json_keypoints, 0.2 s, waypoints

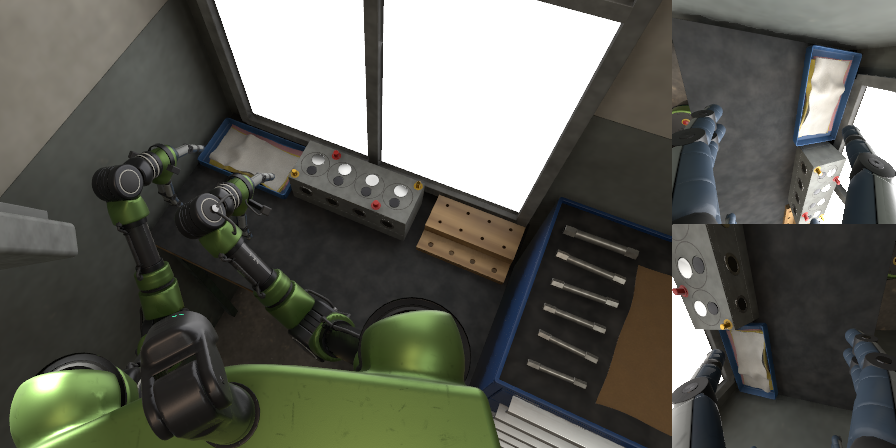R 554 27 192, 26 -18 -95, -77 55 -31, 126, tips 0 -76 145, 12 74 146, -12 74 146. L 669 190 192, 28 -20 -94, 77 -54 34, 126, tips 0 75 145, 12 -74 147, -12 -73 147. Base. Camera -48 -148 1247, 44 0 -90, -15 -99 -7
{"right": {"points": [523.6, 48.2, 305.6, 611.0, -13.6, 214.5, 497.9, 66.8, 168.8], "thumb": [0.0, -75.5, 144.9], "index": [11.5, 73.8, 146.4], "middle": [-11.5, 74.2, 146.2]}, "left": {"points": [635.8, 214.0, 305.0, 725.3, 150.6, 217.2, 613.1, 229.7, 167.3], "thumb": [0.0, 74.9, 145.4], "index": [11.5, -74.3, 146.8], "middle": [-11.5, -73.5, 146.6]}, "base": [0.0, 0.0, 0.000]}

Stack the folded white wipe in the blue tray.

{"done": true}
